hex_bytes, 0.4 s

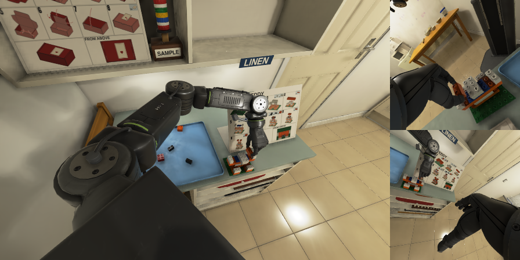R 379 247 -24, 0 100 0, 34 0 94, 81, tips 13 -10 103, 18 89 104, 3 90 105, -11 90 102, -24 88 86. L 240 487 308, 0 100 0, -22 0 98, 15, tips 12 -21 104, 12 -58 105, 6 -38 53, -9 -36 47, -19 -36 42. Base. Head 43 49. Camera 613, 0 75 66, 100 0 0

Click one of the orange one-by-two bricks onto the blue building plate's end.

8058007FE8008008000008008008008008008008008008008008008008008008007FD8038308097FD802FFF800800800800800800800800800800800800800800800800800800800800
